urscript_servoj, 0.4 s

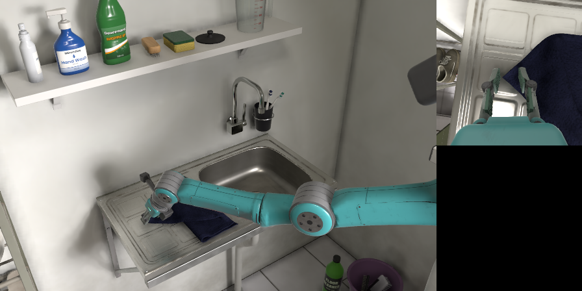R joints -35 63 27 -16 -59 30, 1092 488 853, 55 9 -83, 17 -98 0, 37. Camera 87 851 1790, 71 -44 -54, -54 -84 -2
servoj([-0.6132, 1.0917, 0.4758, -0.2837, -1.0364, 0.5163])
rq_move(157)

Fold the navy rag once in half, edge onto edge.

servoj([-0.6111, 1.1006, 0.4487, -0.2786, -1.0198, 0.5185])
rq_move(181)
